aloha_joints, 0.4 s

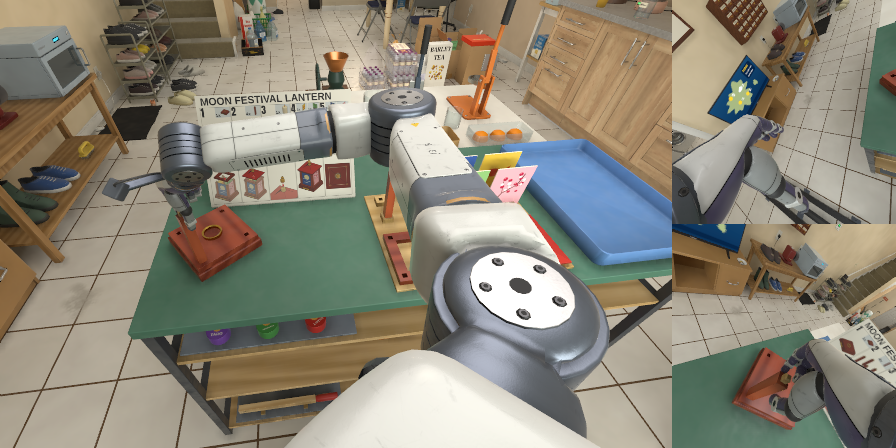R joints 85 54 -90 100 52 -67 67, 630 -281 171, 3 0 -100, 98 -21 2, 21, tips 16 21 124, 15 72 125, 6 43 73, -10 41 63, -21 39 58. L joints 81 25 -68 101 50 -96 65, 594 52 274, 0 0 -100, -100 0 0, 96, tips 15 12 123, 21 -106 124, 4 -106 125, -13 -107 122, -28 -104 102. Torso joints 725. Base. Head -54 44. Camera 98 -67 621, 42 -58 -70, -81 -58 0
[1.416, 0.434, -1.185, 1.756, 0.868, -1.673, 1.141, 1.00, 0.015, 0.012, 0.123, 0.021, -0.106, 0.124, 0.004, -0.106, 0.125, -0.013, -0.107, 0.122, -0.028, -0.104, 0.102, 1.478, 0.949, -1.573, 1.751, 0.900, -1.176, 1.164, 0.22, 0.016, 0.021, 0.124, 0.015, 0.072, 0.125, 0.006, 0.043, 0.073, -0.010, 0.041, 0.063, -0.021, 0.039, 0.058, 0.725, 0.000, 0.000, 0.000, -0.947, 0.768]

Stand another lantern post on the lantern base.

[1.420, 0.431, -1.184, 1.753, 0.870, -1.677, 1.140, 1.00, 0.015, 0.012, 0.123, 0.021, -0.106, 0.124, 0.004, -0.106, 0.125, -0.013, -0.107, 0.122, -0.028, -0.104, 0.102, 1.569, 0.976, -1.577, 1.770, 0.981, -1.220, 1.120, 0.25, 0.016, 0.019, 0.124, 0.015, 0.074, 0.125, 0.006, 0.043, 0.074, -0.010, 0.041, 0.065, -0.021, 0.039, 0.058, 0.723, 0.000, 0.000, 0.000, -0.947, 0.768]
